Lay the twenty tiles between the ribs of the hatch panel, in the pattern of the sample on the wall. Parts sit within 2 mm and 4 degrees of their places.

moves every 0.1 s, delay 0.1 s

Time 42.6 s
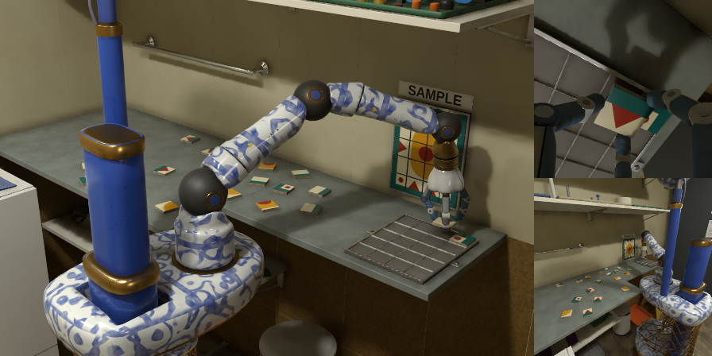C523 R614695648512599506574495433051t500470646i532519646m471517646e527618647

hold
hold
hold
R499506500501502498500t500502500e497501506
R499513499501504496500e495500508
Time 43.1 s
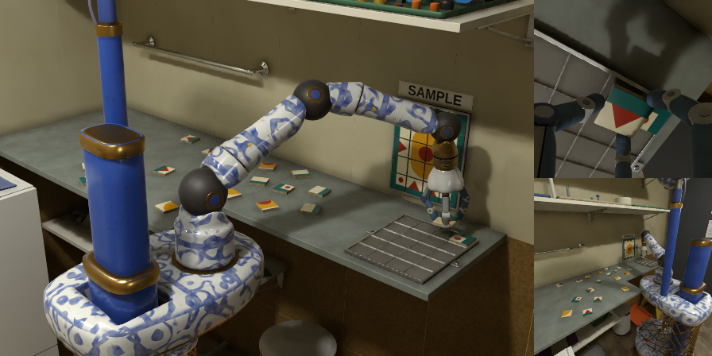C523 R614696648513599506573494432051t500470646i532518646m471517646e526618648

R499515500
R500512500
R500510500
R499506500
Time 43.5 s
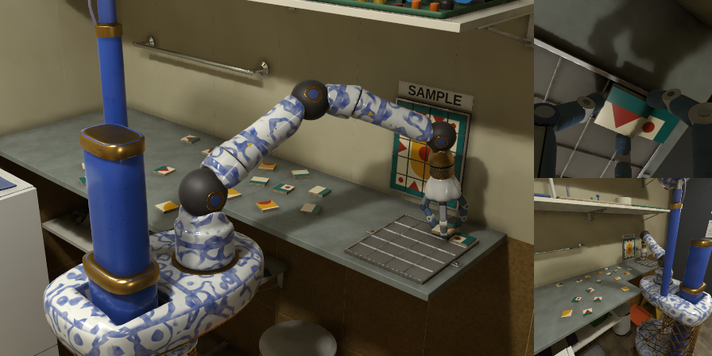C523 R614701648516599506571493430051t500469646i532518646m471517646e526619649

R497503500
R496502500
R498501500498500502500
R500500501496500504500m511497497
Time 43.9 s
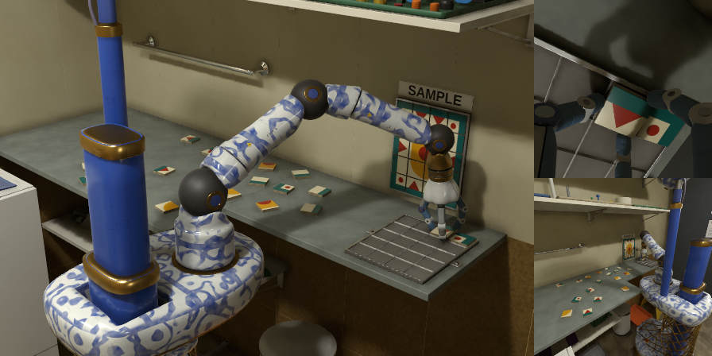C523 R613702648515599505571493430052t500470646i532519646m471518646e525619650

R501501501496501505500
R501501501496501505500i490497498m508498498
Rt500501500i497499500m503499500
Rt500499500i501500500m500501500
